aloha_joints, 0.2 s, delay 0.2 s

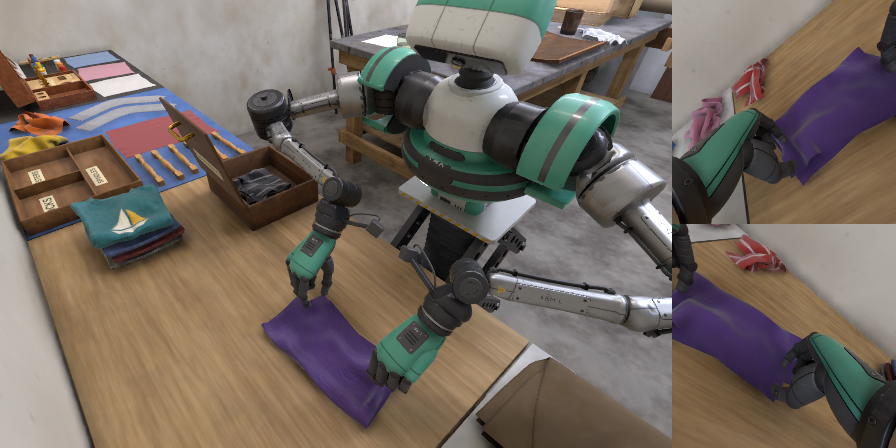R joints 87 40 -95 124 39 -78 90, 444 -26 38, -1 8 -100, 100 6 0, 17, tips 15 24 124, 15 69 126, 7 44 74, -10 41 66, -22 39 59. L joints 53 70 -59 130 44 -64 59, 453 184 37, -2 -9 -100, -100 10 1, 17, tips 15 -24 125, 15 -70 126, 6 -44 74, -10 -40 66, -21 -39 60. Torso joints 225. Base. Camera 749 384 641, -51 -59 -63, -75 66 0
[0.922, 1.214, -1.031, 2.275, 0.762, -1.122, 1.034, 0.18, 0.015, -0.024, 0.125, 0.015, -0.070, 0.126, 0.006, -0.044, 0.074, -0.010, -0.040, 0.066, -0.021, -0.039, 0.060, 1.514, 0.692, -1.662, 2.171, 0.673, -1.357, 1.565, 0.18, 0.015, 0.024, 0.124, 0.015, 0.069, 0.126, 0.007, 0.044, 0.074, -0.010, 0.041, 0.066, -0.022, 0.039, 0.059, 0.225, 0.000, 0.000, 0.000]

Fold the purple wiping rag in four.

[0.891, 1.201, -1.050, 2.258, 0.712, -1.096, 1.048, 0.18, 0.015, -0.024, 0.125, 0.015, -0.070, 0.126, 0.006, -0.044, 0.074, -0.010, -0.040, 0.065, -0.021, -0.039, 0.060, 1.483, 0.685, -1.682, 2.153, 0.628, -1.337, 1.576, 0.18, 0.015, 0.024, 0.124, 0.015, 0.069, 0.126, 0.007, 0.044, 0.074, -0.010, 0.041, 0.066, -0.021, 0.039, 0.059, 0.225, 0.000, 0.000, 0.000]
